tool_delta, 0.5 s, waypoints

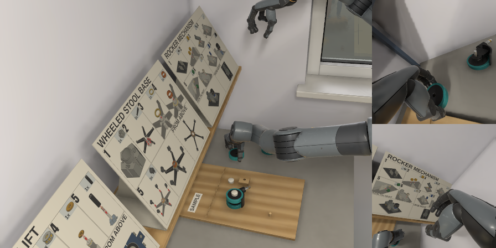R 192 577 1283, -16 99 3, -72 -14 68, 31, tips 17 23 123, 26 71 125, 6 70 124, -13 40 66. L 103 1127 1314, -1 100 0, 25 0 -97, 56, tips 16 -8 124, 27 -81 125, 6 -82 124, -13 -42 57. Base. Camera 1956, -6 59 81, 100 10 0

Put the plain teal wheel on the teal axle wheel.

R500500500500500500501t500500500i500500500m500500500r500500500 L629435487501500505486t504464493i499518497m500517496r500501500 B500500500
